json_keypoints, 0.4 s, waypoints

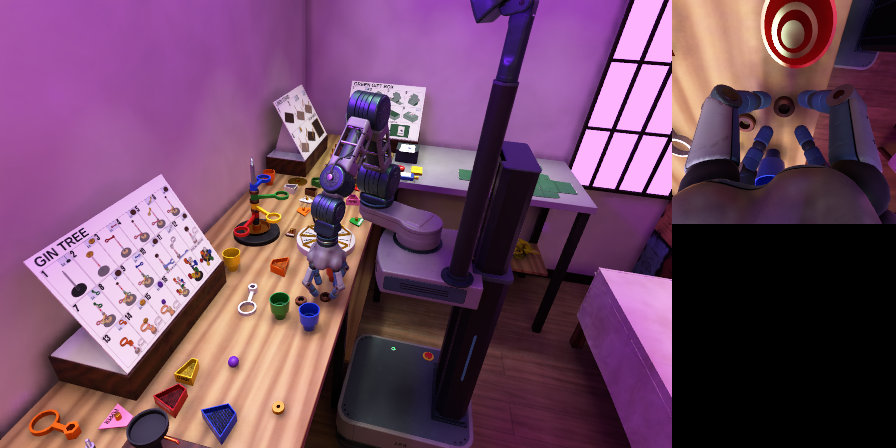R 303 224 46, 0 0 -100, -77 64 0, 53, tips 0 -36 157, 37 0 158, 0 36 158, -36 0 157. Base. Camera 90 1104 802, 18 -84 -51, -97 -24 4
{"arm": {"points": [303.1, 224.7, 165.7, 330.5, 201.1, 45.6, 274.7, 247.6, 45.7], "thumb": [0.0, -36.0, 157.4], "index": [37.3, 0.0, 157.7], "middle": [0.0, 35.7, 157.7], "ring": [-36.3, 0.0, 157.3]}, "base": [0.0, 0.0, 0.000]}

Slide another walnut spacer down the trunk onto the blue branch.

{"arm": {"points": [302.9, 224.2, 138.4, 322.8, 207.8, 18.4, 283.2, 241.2, 18.4], "thumb": [0.0, -29.9, 156.1], "index": [27.5, 0.0, 154.7], "middle": [0.0, 27.2, 154.7], "ring": [-27.3, 0.0, 154.9]}, "base": [0.0, 0.0, -0.001]}
